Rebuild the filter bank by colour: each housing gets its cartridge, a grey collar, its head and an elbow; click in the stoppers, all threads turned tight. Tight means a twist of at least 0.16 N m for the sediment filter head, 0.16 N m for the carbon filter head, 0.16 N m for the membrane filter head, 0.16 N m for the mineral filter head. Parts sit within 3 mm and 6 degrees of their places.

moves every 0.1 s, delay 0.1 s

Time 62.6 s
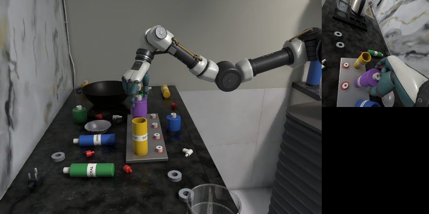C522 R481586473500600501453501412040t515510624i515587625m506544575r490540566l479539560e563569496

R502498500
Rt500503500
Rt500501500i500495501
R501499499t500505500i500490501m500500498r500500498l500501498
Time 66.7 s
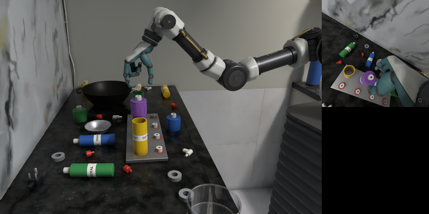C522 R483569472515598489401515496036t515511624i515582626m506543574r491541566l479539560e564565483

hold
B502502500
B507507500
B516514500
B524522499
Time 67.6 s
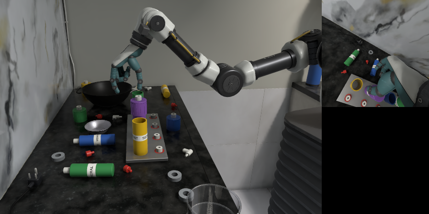C522 R474569453515598489401515496037t515511624i515583626m507543575r491541566l479539560e555565466

B543539499
B543539499
B540536499
B535533499
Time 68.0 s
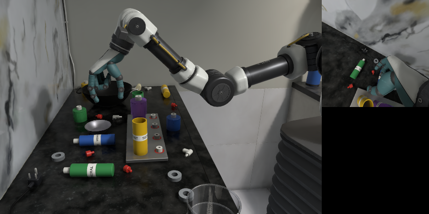C522 R462569432515598489401515497037t515511624i515583626m507543575r491541566l479539560e544565446

B529526499
B522520499
B514513500
hold
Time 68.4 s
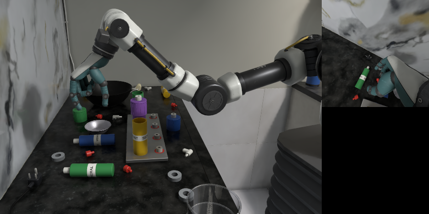C522 R454569419515598489401515497037t515511624i515583626m507543575r491541566l479539560e536566431

hold
hold
R501499500
hold
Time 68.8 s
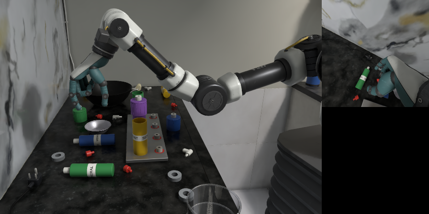C522 R455569420515598488401515497037t515511624i515583626m507543575r491541566l479539560e535566429

hold
hold
hold
hold
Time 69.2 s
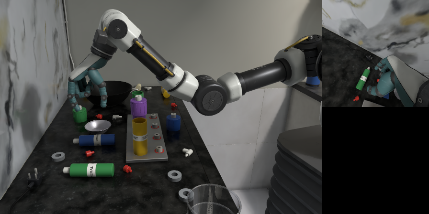C522 R454569418515598489401515497037t515511624i515583626m507543575r491541566l479539560e535565429

hold
hold
R502502499500505499500
R502506499499511499500
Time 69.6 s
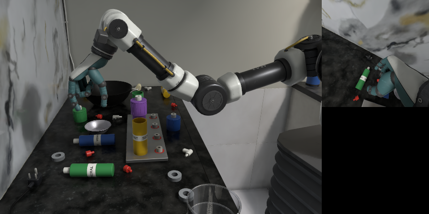C522 R454569419515598488401515497037t515511624i515583626m507543575r491541566l479539560e535565429

R503513500499519498500
R503517501499526498500
R504521501499531498500
R505523501499533499500
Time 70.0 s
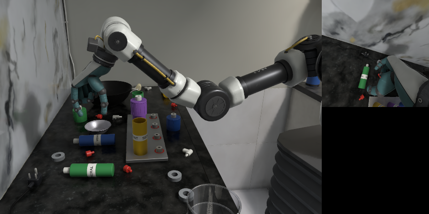C522 R455575419514598483405518525037t515511624i515583626m507543575r491541566l479539560e536569427

R505524501499534501500
R505525500499534503500
R505525500500534505500
R506526499501534506500
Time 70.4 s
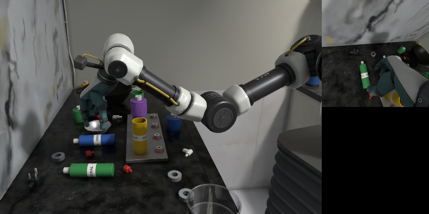C522 R456586419502597477426517565037t515511624i515583626m507543575r491541566l479539560e541576423

R506526499502534509500
R507527499502533511500
R507528499503532513500
R507528499503530515500
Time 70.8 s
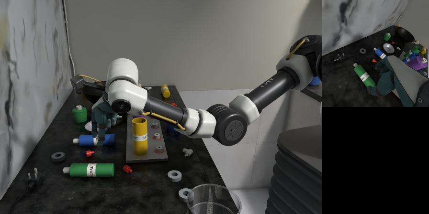C522 R457597419480596483461508592037t515511624i515583626m507543575r491541566l479539560e547583418

R506529498503527515500
R505530498503522514500
R503526499502514509500
R502520499501506505500
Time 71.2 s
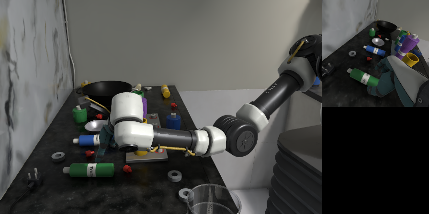C522 R458609420458591497494500600037t515511624i515583626m507543575r491541566l479539560e553590414

R501509500500502502500
hold
hold
hold
hold
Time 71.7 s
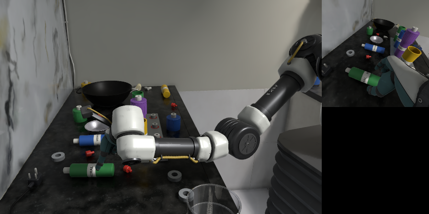C522 R458613420456590499497500600037t515511624i515583626m507543575r491541566l479539560e555592414

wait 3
R496503500t500503500i500498500l500500499
R490508501t500510499i500491499m500500498r500500499l500500498
R486515502t500504500i500497500m500500499r499500500l500500499
R485517502t501511499i501490499m500500497r499500498l500500498
